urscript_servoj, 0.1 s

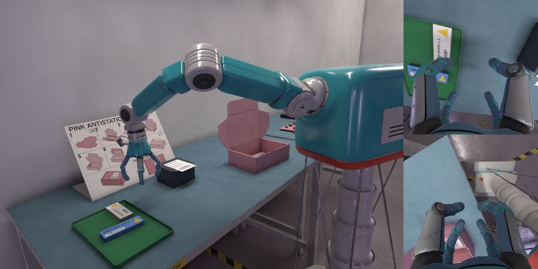R joints 62 49 -53 137 84 -99 -39, 296 -151 947, 0 9 -100, -70 71 7, 35, tips 0 -24 123, 25 0 123, 0 24 123, -25 0 123. L joints 28 114 -67 80 -55 60 -44, 250 730 917, -1 0 -100, 98 -22 -1, 84, tips 0 49 123, 48 0 123, 0 -48 123, -48 0 123. Torso joints 436. Base. Camera -605 869 1282, 89 -38 -27, -41 -91 -5
servoj([1.0848, 0.8561, -0.9234, 2.3935, 1.4697, -1.7298, -0.6729]) # right
rq_move(183) # right
set_thumb([0.000, -0.024, 0.123]) # right
set_index([0.025, 0.000, 0.123]) # right
set_middle([0.000, 0.024, 0.123]) # right
set_ring([-0.025, 0.000, 0.123]) # right
servoj([0.4879, 1.9890, -1.1665, 1.3910, -0.9655, 1.0518, -0.7625]) # left
rq_move(86) # left
set_thumb([0.000, 0.049, 0.123]) # left
set_index([0.048, 0.000, 0.123]) # left
set_middle([0.000, -0.048, 0.123]) # left
set_ring([-0.048, 0.000, 0.123]) # left
set_torso([0.436])
set_base([0.000, 0.000, 0.0000])

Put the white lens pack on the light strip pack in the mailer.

servoj([1.0858, 0.8549, -0.9241, 2.3922, 1.4698, -1.7306, -0.6726]) # right
rq_move(184) # right
set_middle([0.000, 0.025, 0.123]) # right
servoj([0.4909, 1.8577, -1.1636, 1.1132, -0.9616, 1.1322, -1.0212]) # left
set_middle([0.000, -0.049, 0.123]) # left
set_base([0.000, 0.000, -0.0006])
